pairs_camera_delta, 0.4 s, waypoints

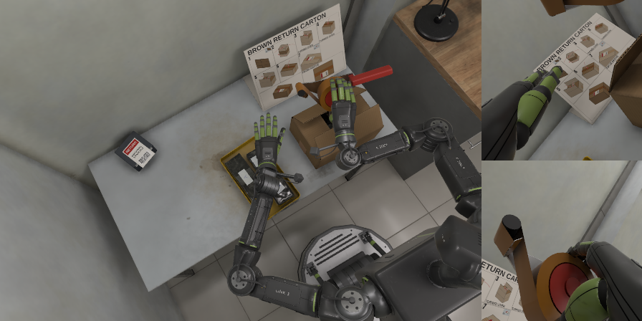R 307 -211 1239, -4 -66 75, -8 -74 -67, 96, tips 14 -8 124, 21 110 121, 4 111 122, -13 108 120, -28 107 101. L 111 -60 1340, 7 -19 98, 1 98 19, 29, tips 56 -104 74, 27 -143 97, 4 -153 102, -18 -145 98, -40 -123 85. Base. Camera 1482, -6 -28 -96

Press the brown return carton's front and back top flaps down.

R: position x=+0 y=+0 z=-1 rotation rx=+0.3 ry=+0.4 rz=+0.4 grip=-8 thumb thumb_x=-1 thumb_y=+32 thumb_z=+3 index index_x=-1 index_y=-14 index_z=+4 middle middle_x=+0 middle_y=-10 middle_z=+1 ring ring_x=+1 ring_y=-7 ring_z=+2 little little_x=+0 little_y=+0 little_z=+0 | L: position x=+0 y=+0 z=+0 rotation rx=+0.1 ry=+0.1 rz=+0.0 grip=-1 thumb thumb_x=+0 thumb_y=-1 thumb_z=+0 index index_x=+0 index_y=+0 index_z=+0 middle middle_x=+0 middle_y=+0 middle_z=+0 ring ring_x=+0 ring_y=+0 ring_z=+0 little little_x=+0 little_y=+0 little_z=+0 | base forward=-40 left=-35 turn_left=-3.0
